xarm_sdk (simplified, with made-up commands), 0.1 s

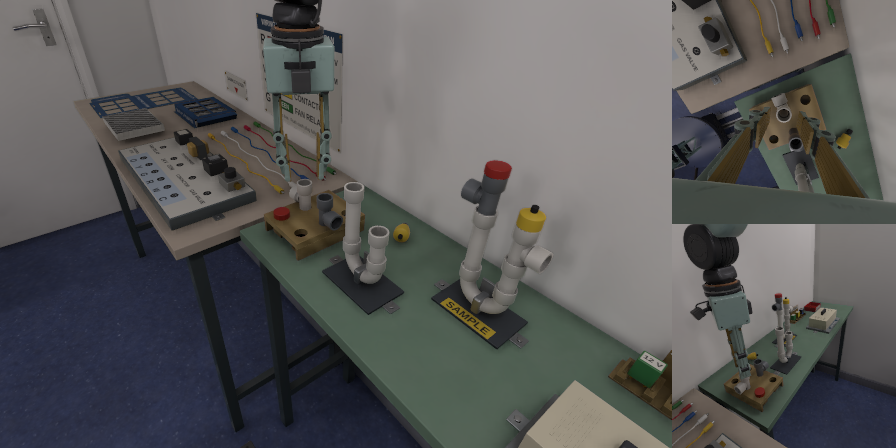R 908 130 142, 0 0 -100, 87 -50 0, 54. Camera 512 -493 517, 50 65 -58, 79 -61 1
arm.set_servo_cartesian([907.7, 130.4, 142.4, 179.8, 0.1, 60.2])
arm.set_gripper_position(262)

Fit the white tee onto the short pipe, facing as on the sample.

arm.set_servo_cartesian([906.9, 129.9, 130.4, 179.9, 0.0, 60.2])
arm.set_gripper_position(263)
